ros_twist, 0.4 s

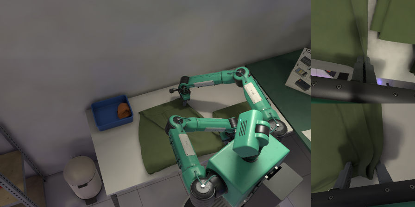R 706 -234 26, 0 0 -100, 95 -31 0, 46. L 281 -229 33, 0 0 -100, -33 -95 0, 3. Base. Camera -135 666 1650, 47 -36 -80, -62 -78 -1

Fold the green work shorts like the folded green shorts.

right_twist: {linear: {x: 0.047, y: -0.018, z: 0.087}, angular: {x: -0.01, y: 0.00, z: -0.28}}
right_gripper: {position: 0.046}
left_twist: {linear: {x: 0.000, y: 0.000, z: 0.000}, angular: {x: 0.00, y: 0.00, z: 0.00}}
left_gripper: {position: 0.000}
cmd_vel: {linear: {x: 0.000, y: 0.000}, angular: {z: 0.000}}
